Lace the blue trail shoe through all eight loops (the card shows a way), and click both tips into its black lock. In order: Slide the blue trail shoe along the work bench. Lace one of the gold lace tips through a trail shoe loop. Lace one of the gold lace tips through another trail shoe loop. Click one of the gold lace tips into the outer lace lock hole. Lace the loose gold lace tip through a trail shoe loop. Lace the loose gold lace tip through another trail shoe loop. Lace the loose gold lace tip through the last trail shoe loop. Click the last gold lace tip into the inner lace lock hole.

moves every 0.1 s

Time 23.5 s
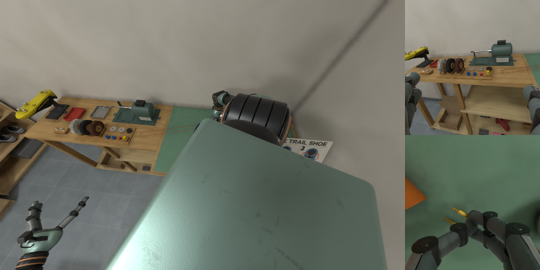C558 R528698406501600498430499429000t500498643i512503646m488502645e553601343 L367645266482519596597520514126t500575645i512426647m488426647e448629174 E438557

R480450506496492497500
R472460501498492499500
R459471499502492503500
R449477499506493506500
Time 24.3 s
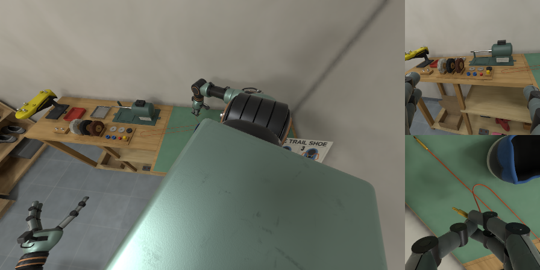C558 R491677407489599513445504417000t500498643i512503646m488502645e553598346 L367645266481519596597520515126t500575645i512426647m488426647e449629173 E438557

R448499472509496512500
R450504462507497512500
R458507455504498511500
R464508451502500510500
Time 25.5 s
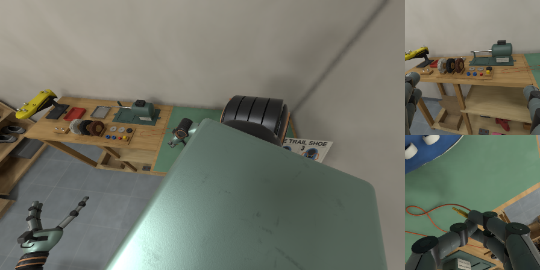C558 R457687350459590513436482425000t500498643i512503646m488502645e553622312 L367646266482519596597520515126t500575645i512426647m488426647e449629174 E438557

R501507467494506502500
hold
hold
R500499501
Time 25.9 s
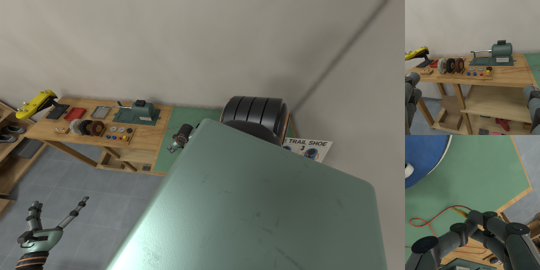C558 R457689345458590512434479428000t500498643i512503646m488502645e554624306 L367646266482519596597520515126t500575645i512426647m488426647e449629174 E438557

hold
hold
hold
hold
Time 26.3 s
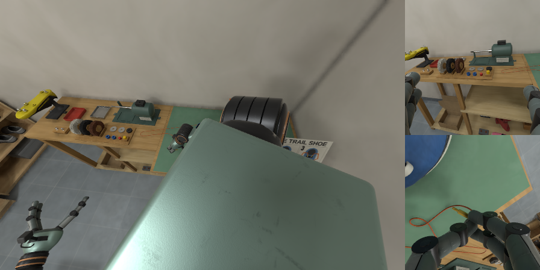C558 R457688345458590512434479428000t500498643i512503646m488502645e554624306 L367645266482519596597520515126t500575645i512426647m488426647e449629174 E438557

B503504495
B508510487
B514519477
B519526468
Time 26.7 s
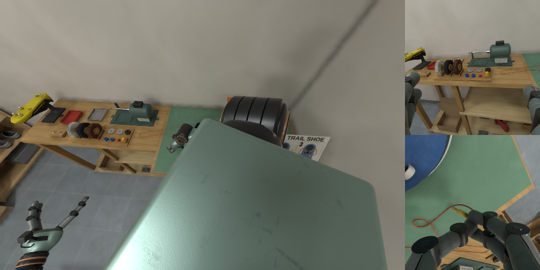C558 R456688345458590511434478428000t500498643i512503646m488502645e552624307 L366645265481519596597521515126t500575645i512426647m488426647e449629173 E438557

B525533458
B530539451
B535545443
B538549438
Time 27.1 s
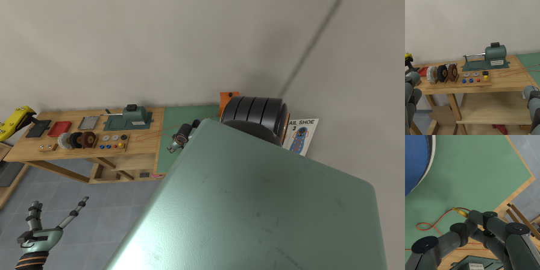C558 R457688345458590512434479428000t500498643i512503646m488502645e554624309 L366645266481519596597521515126t500575645i512426647m488426647e452629174 E438557

B541551433
B544554430
R500500500500501500500 B546556426
R500500500 B547557425
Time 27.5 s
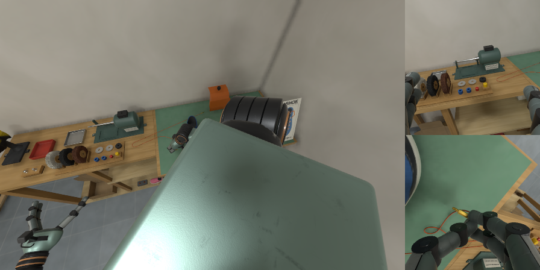C558 R457688345458590512433479429000t500498643i512503646m488502645e554624309 L366645266481519596597520515126t500575645i512426647m488426647e453629174 E438557

B547557424
B545556427
B542553431
B539550436
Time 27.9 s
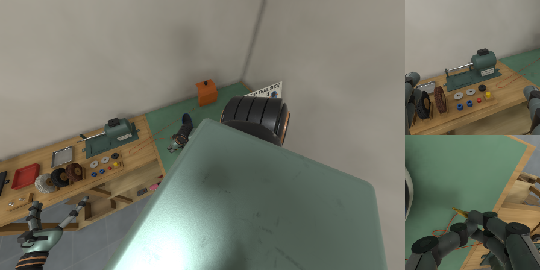C558 R458688345459590512433479429000t500498643i512503646m488502645e556624309 L367646266482519596597520515126t500575645i512426647m488426647e453629175 E438557

B537546440
B533542446
B527535455
B521528464
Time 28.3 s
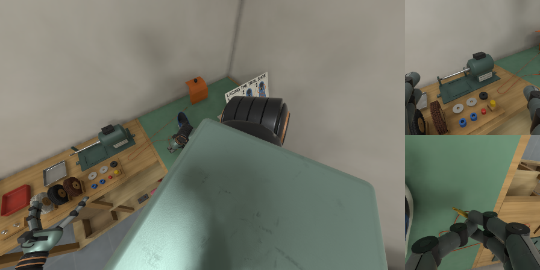C558 R458688345459590512433479429000t500498643i512503646m488502645e556624308 L367646266482519596597520514126t500575645i512426647m488426647e452629174 E438557

B516522472
B510514482
hold
hold
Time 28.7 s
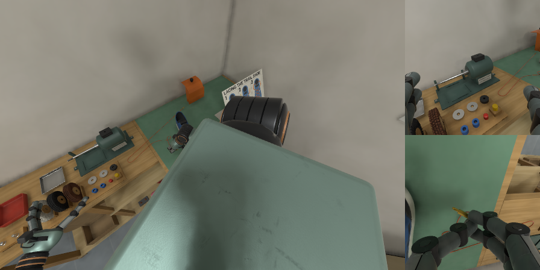C558 R458688345459590512433479429000t500498643i512503646m488502645e555624306 L367646266482519596597520514126t500575645i512426647m488426647e450629174 E438557

hold
R520499512499489502500 B500500500
R537497524498478503500
R548494533497478501500
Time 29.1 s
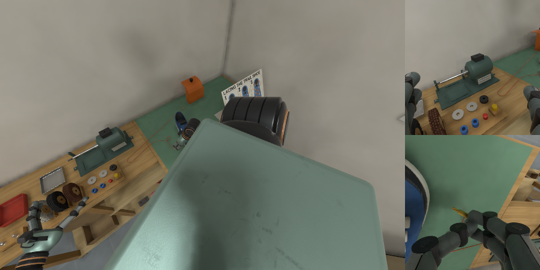C558 R467688351455589502448476418000t500498643i512503646m488502645e562617317 L367646266482519596597520514126t500575645i512426647m488426647e449629174 E438557

R547492534497486497500
R544491532497492494500
R538491529498496492500
R522495527502499497500
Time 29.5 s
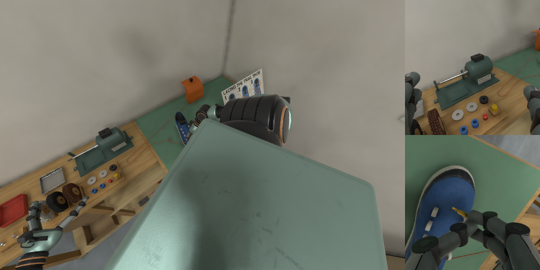C558 R484685364463593495455477414000t500498643i512503646m488502645e570596336 L367645266482519596597521514126t500575645i512426647m488426647e448629174 E438557

R502500522505500505500
R495502514505500507500
hold
hold
